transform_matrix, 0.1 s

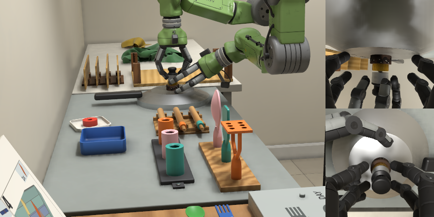R 415 -30 893, 1 0 -100, 93 37 1, 32, tips 18 -24 146, 18 24 146, -18 24 146, -18 -24 146. L 389 -31 866, 86 -7 -51, 7 100 -2, 98, tips 16 58 147, 18 -55 147, -18 -57 147, -18 57 147. Base. Camera -9 1637 1236, 26 -93 -26, -97 -26 -4
right matrix: -0.367 0.930 0.007 0.415 0.930 0.367 -0.003 -0.030 -0.005 0.005 -1.000 0.893; gripper: 0.032; thumb: 0.018 -0.024 0.146; index: 0.018 0.024 0.146; middle: -0.018 0.024 0.146; ring: -0.018 -0.024 0.146
left matrix: -0.511 0.072 0.857 0.389 0.019 0.997 -0.073 -0.031 -0.860 -0.021 -0.510 0.866; gripper: 0.098; thumb: 0.016 0.058 0.147; index: 0.018 -0.055 0.147; middle: -0.018 -0.057 0.147; ring: -0.018 0.057 0.147
base: 0.000 0.000 0.000

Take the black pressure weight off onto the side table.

right matrix: -0.367 0.930 0.005 0.417 0.930 0.367 -0.003 -0.030 -0.004 0.003 -1.000 0.892; index: 0.018 0.024 0.147; middle: -0.018 0.023 0.147; ring: -0.018 -0.023 0.147
left matrix: -0.528 0.078 0.846 0.388 0.042 0.997 -0.066 -0.028 -0.849 0.001 -0.529 0.851; thumb: 0.019 0.055 0.147; index: 0.018 -0.060 0.147
